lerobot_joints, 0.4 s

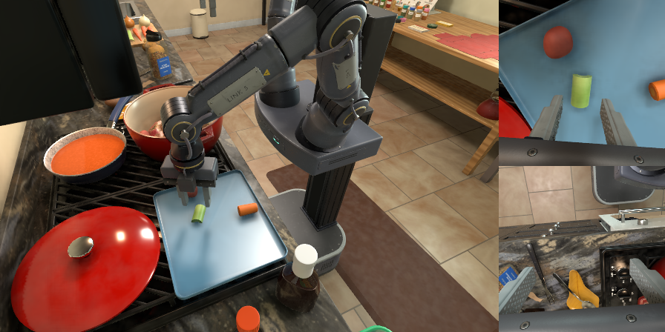R joints -4 -19 -6 98 -22 99 -6, 266 -346 302, 0 0 -100, 0 100 0, 110. L joints 6 32 0 87 -23 61 68, 519 294 62, 0 0 -100, -88 47 0, 43. Torso joints 589. Base. Camera 575 742 575, -29 -67 -68, -92 40 0
{"right_j1.pos": -3.5, "right_j2.pos": -18.5, "right_j3.pos": -6.1, "right_j4.pos": 98.0, "right_j5.pos": -22.1, "right_j6.pos": 98.8, "right_j7.pos": -6.0, "right_grip.pos": 100, "left_j1.pos": 5.8, "left_j2.pos": 32.4, "left_j3.pos": 0.2, "left_j4.pos": 86.6, "left_j5.pos": -23.4, "left_j6.pos": 60.5, "left_j7.pos": 67.8, "left_grip.pos": 40, "t1.pos": 588.5, "forward.pos": 0.0, "left.pos": 0.0, "turn_left.pos": 0.0}

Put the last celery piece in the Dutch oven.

{"right_j1.pos": -3.5, "right_j2.pos": -18.5, "right_j3.pos": -6.1, "right_j4.pos": 98.0, "right_j5.pos": -22.1, "right_j6.pos": 98.8, "right_j7.pos": -6.0, "right_grip.pos": 100, "left_j1.pos": 6.1, "left_j2.pos": 34.5, "left_j3.pos": -0.4, "left_j4.pos": 87.4, "left_j5.pos": -23.8, "left_j6.pos": 57.5, "left_j7.pos": 68.3, "left_grip.pos": 40, "t1.pos": 588.5, "forward.pos": 0.1, "left.pos": 0.1, "turn_left.pos": 0.0}
